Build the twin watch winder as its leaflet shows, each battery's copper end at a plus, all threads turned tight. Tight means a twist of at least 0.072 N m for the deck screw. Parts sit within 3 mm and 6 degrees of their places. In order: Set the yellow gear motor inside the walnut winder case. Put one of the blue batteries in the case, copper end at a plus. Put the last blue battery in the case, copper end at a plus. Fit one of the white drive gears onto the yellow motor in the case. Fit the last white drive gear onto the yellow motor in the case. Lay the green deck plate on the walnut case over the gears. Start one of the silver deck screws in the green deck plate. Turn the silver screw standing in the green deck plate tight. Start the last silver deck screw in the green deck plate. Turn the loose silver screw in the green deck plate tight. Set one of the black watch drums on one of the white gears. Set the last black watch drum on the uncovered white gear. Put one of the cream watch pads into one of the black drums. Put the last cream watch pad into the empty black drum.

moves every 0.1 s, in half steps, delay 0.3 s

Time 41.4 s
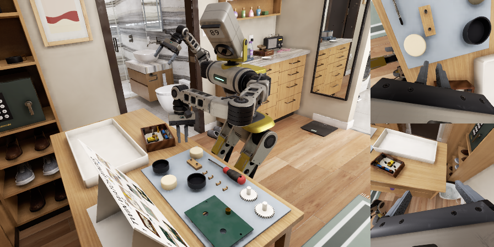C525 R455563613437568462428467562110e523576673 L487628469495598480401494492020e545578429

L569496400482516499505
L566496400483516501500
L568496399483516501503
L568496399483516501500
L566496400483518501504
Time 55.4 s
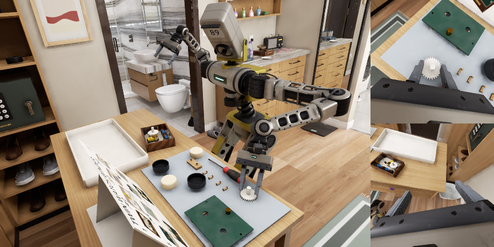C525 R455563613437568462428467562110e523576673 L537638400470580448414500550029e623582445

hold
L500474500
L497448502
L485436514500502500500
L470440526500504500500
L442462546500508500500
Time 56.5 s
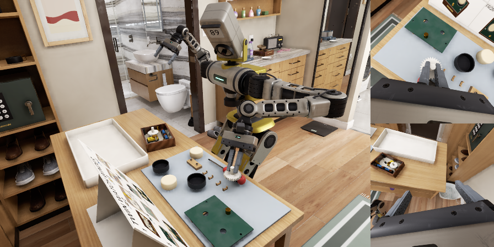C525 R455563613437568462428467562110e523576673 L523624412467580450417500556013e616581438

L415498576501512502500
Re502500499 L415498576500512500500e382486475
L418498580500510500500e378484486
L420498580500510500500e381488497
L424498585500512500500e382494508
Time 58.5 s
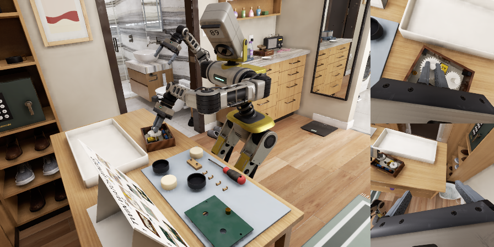C525 R455563613437568462428467562110e522576673 L448626500450580467446500584013e511576455

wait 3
L500510500501498502500
L500520500
L500522500
L500518500
L500516500
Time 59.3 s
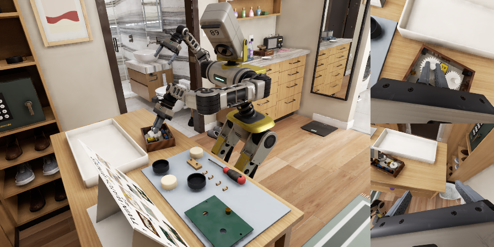C525 R455563613437568462428467562110e522576673 L448627500450580467445500584013e511577455

L500518500
L500518500
L500516500
hold
hold
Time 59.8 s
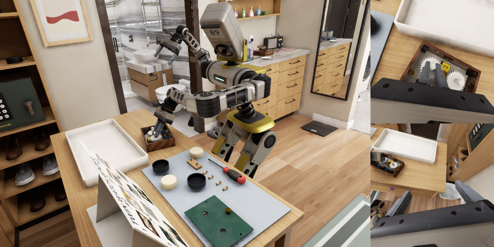C525 R455563613437568462428467562110e522576673 L448632500450580467445499584013e511580455

hold
L500500500500500500515
hold
hold
hold
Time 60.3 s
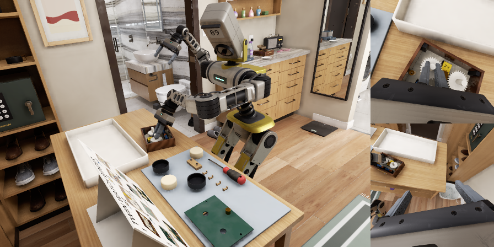C525 R455563613437568462428467562110e522576673 L448634500449580467445499584016e511581455

hold
L500472497
L505446491
L520450461498498501500
L539472429498494501500
L553486405500492500500e569490429
L560496398500490500500e582492426
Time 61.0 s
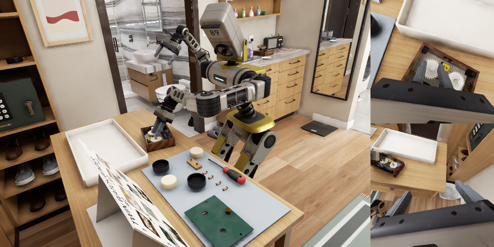C525 R455563613437568462428467562110e522576673 L449628499449580467445499584028e512578454

L562500394498490501500e591496431
L562500394498492501500e602500436
L562500394499492498500e607504445
L559502393499490498500e608502456
L559502393498490501500e611504467
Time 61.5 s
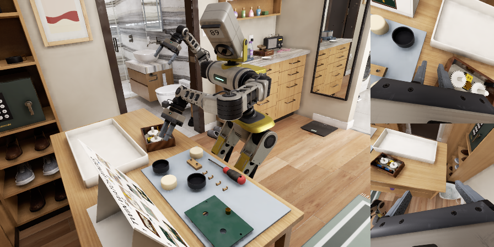C525 R455563613437567462428467562110e523576673 L463624475451579463439499579028e531575436

Re500500500 L560500395498490501503e617504475
L562498394498490501500
L562500394499490498500
L562498394499492498500
L562500394498492501504
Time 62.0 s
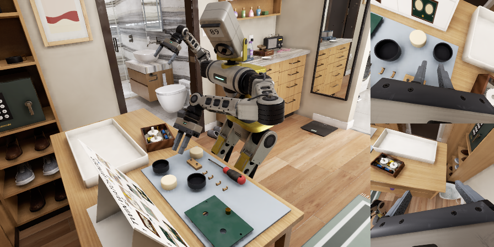C525 R455563613437567462428467562110e523576673 L481624442454578458432499573031e569577424

L562500394498490501500
L560500395498490501500
L560500395498490501500
L562500394498490501504
L560500392498490501500
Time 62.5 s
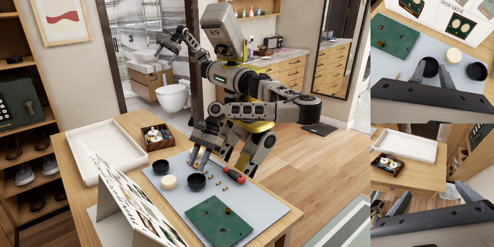C525 R455563613437568462428467562110e523576673 L498624413458578454426500567035e594579428

L558502399500492500500
L545510424500494500500
L530518451498496501500
L514516476
hold
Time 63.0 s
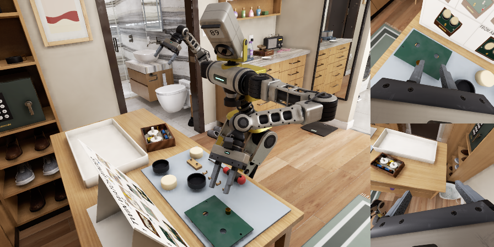C525 R455563613437568462428467562110e523576673 L514624384461577450421499561039e605580432

hold
hold
hold
hold
hold
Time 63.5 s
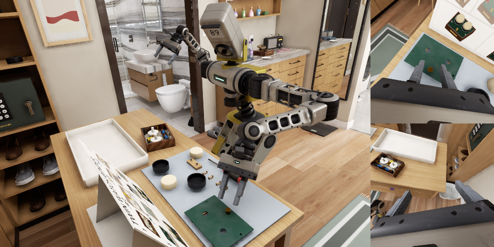C525 R455563613437568462428467562110e523576673 L517627380461577449420500560039e606580432

hold
L500518500
L497534500500498500500
L499540498
L500538500
L501530502
L500518500
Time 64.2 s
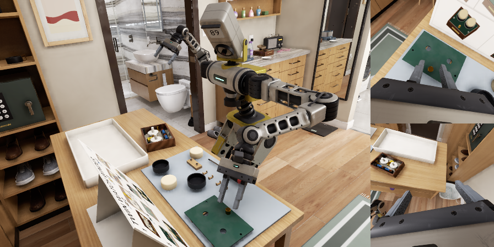C525 R455563613437568462428467562110e523576673 L516633380462577449420500559039e605580432

L500508500
hold
hold
L500500500500500500461
hold
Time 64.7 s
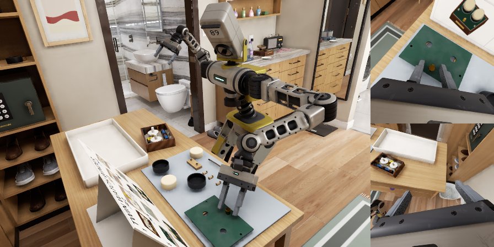C525 R455563613437568462428467562110e523576673 L516637380462577449420500559039e604580431

hold
hold
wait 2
L500474500
L498448504
L487440525500502500500
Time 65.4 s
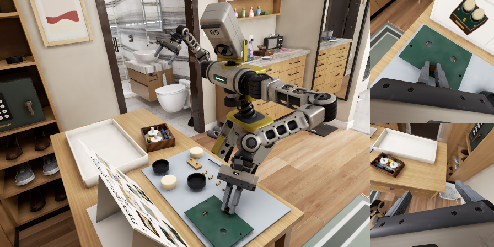C525 R455563613437568462428467562110e523576673 L516637380462577449420500559015e604580431

L474450548500504500500
L457470572500506500500
L446488590500506500500
L441496600500506500500
L442498601500506500500
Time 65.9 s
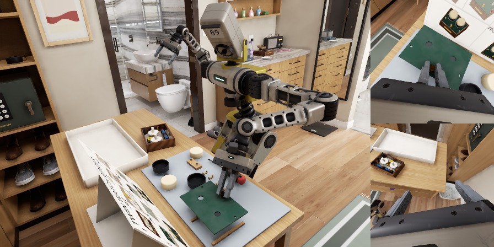C525 R455563613437568462428467562110e523576673 L511625390461577450421500562015e604579431

L445496601500508500500
L445496601500508500500
L446498603500506500500
L449498603500506500500
L453496603500508500500
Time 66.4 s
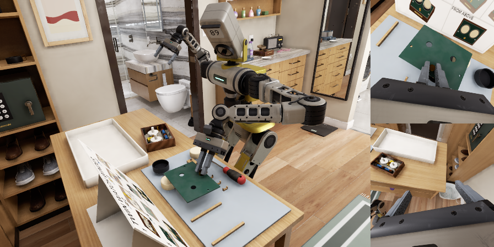C525 R455563613437568462428467562110e523576673 L496624418458577452425500566015e589580426

L456496606501508502500
L458498606501506502500
L461498606500506500500
L465496608500508500500
Re502500499 L468496611500508500500e387432535
